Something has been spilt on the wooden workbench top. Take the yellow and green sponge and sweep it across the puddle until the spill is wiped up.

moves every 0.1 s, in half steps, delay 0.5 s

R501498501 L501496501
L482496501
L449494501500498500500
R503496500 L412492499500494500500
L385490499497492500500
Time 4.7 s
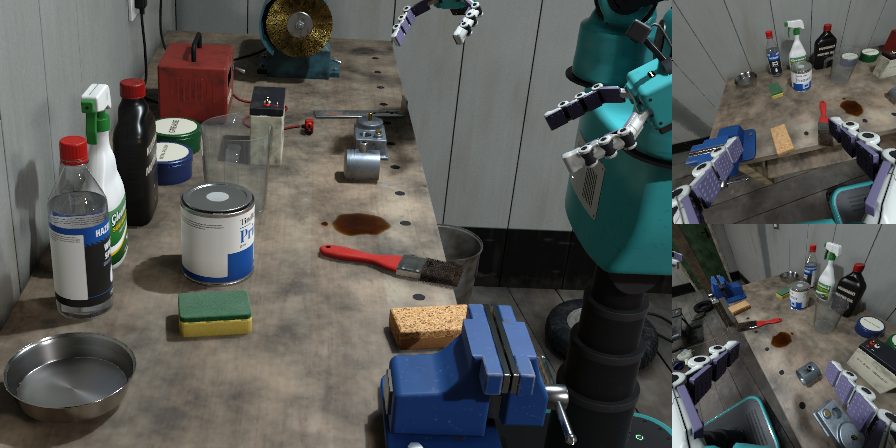C526 R538609653458553426423523560116e618500680 L565604522417555506504496600116e631499585

L368490499497490500500
L361488500496490501500
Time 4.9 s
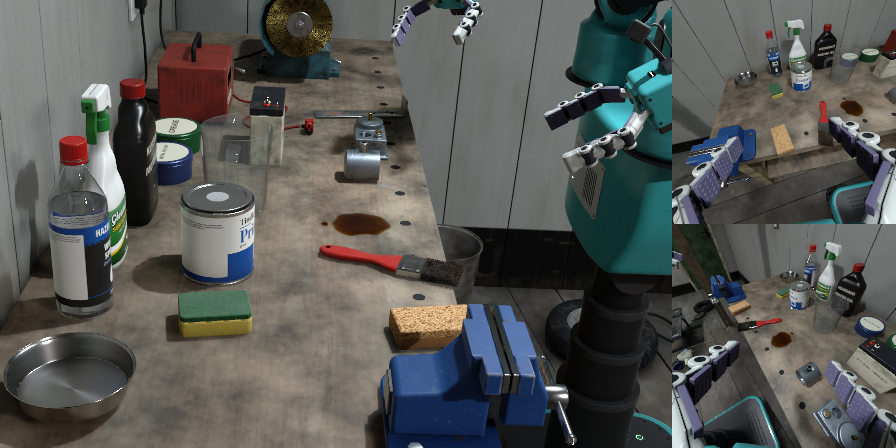C526 R538609653458553426423523560116e618500681 L565604522417555506504496600116e631499585

L358486500497490503500
L356486500497490503500
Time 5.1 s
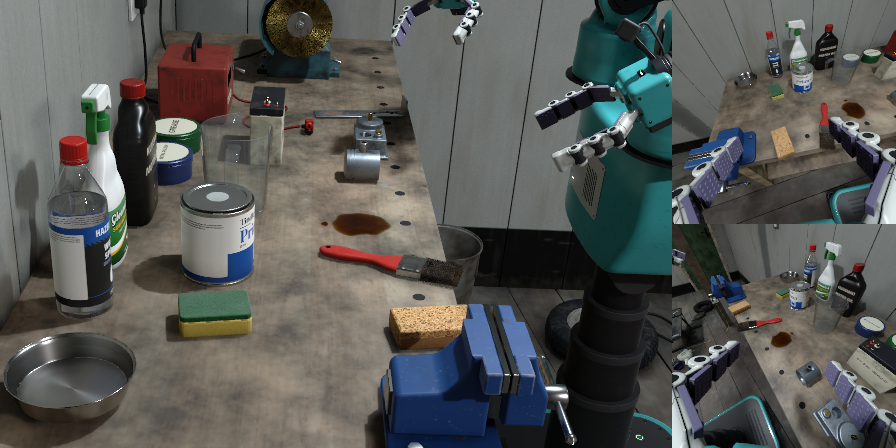C526 R538609653458553426423523560116e618500681 L560604522417555506504495600116e631499585

L356488500499488501500
L356488500499488501500
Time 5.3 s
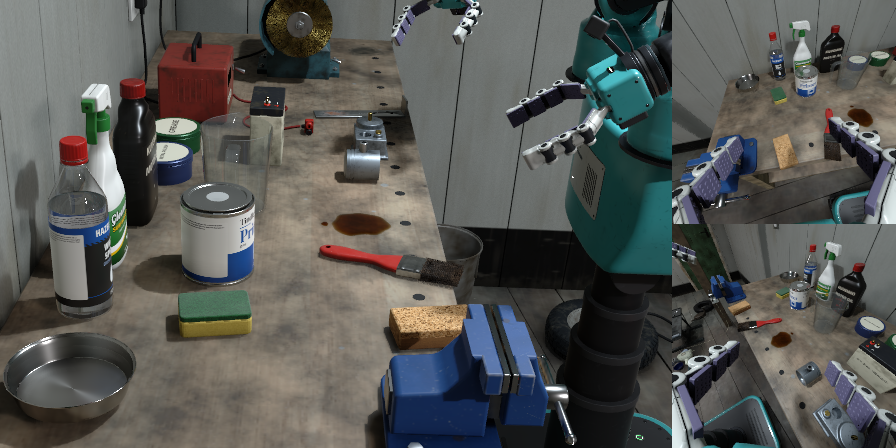C526 R538609653458553426423523560116e618500680 L550603522417556503501496600116e630499584

L357488501497488503500
L358486500497488503500
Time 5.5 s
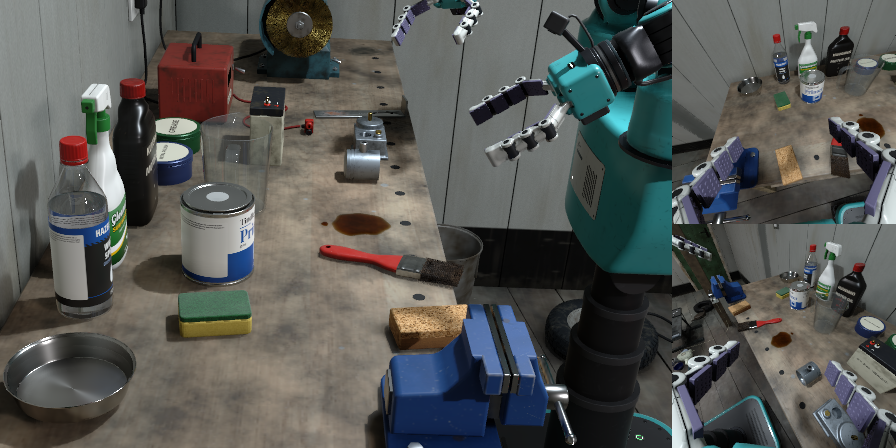C526 R538609653458553426423523560116e618500680 L538603521417556500498497600116e629499582

L358486500497490503500
L357486498499490501500
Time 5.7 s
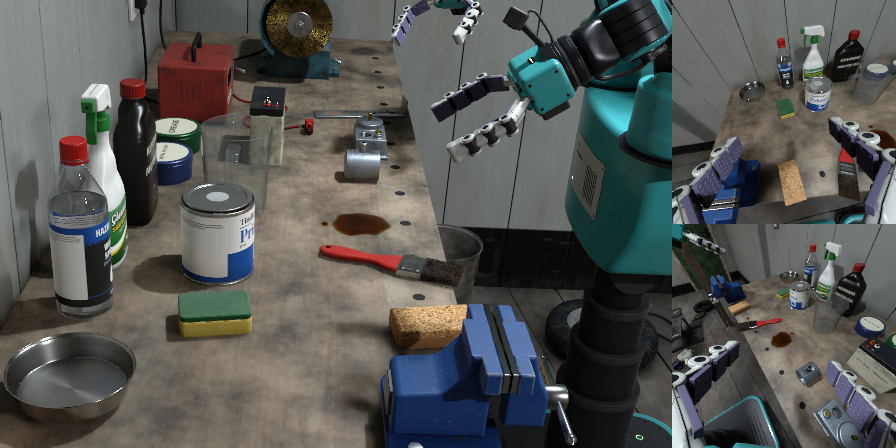C526 R538609653458553426423523560116e618500680 L523602521417556497495497600116e623500578

L361488500499490501500
L373488500497492500500
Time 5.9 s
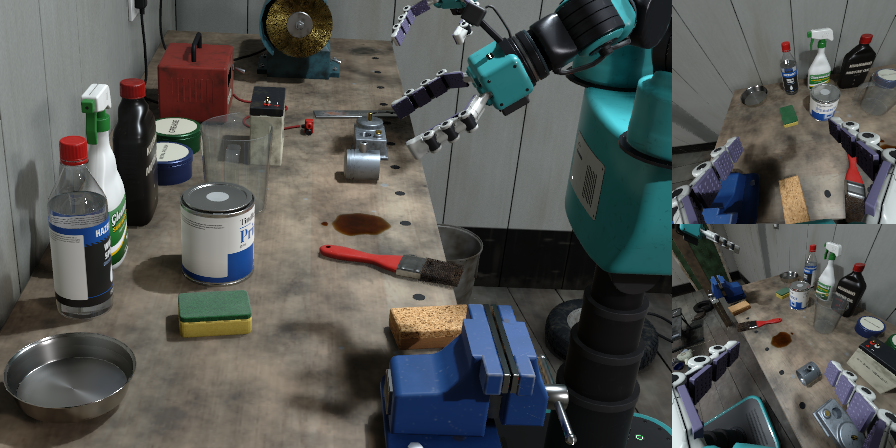C526 R538609653458553426423523560116e618500680 L514602521417556495492498600116e621500577

L392490501
L414490501499496501500
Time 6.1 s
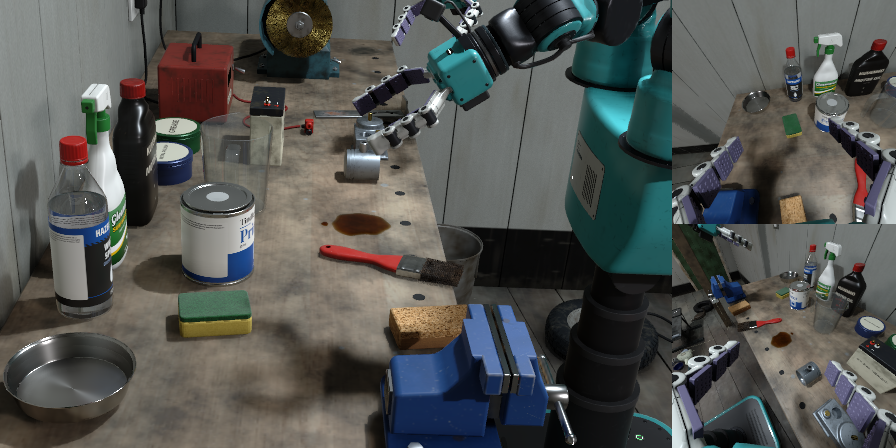C526 R538609653458553426423523560116e619500680 L502601521418556491489499599116e616501574

L442492502
L470494500
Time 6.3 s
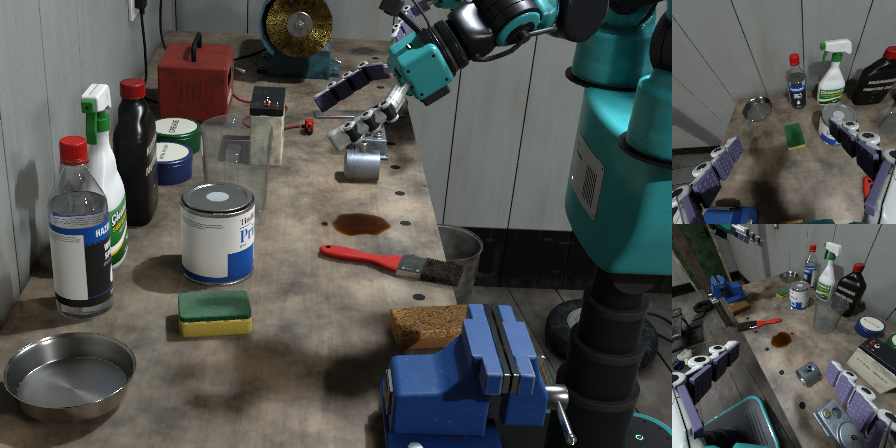C526 R538609653458553426423523560116e619500680 L489600520418556489486499599116e610503572

L490494501
hold
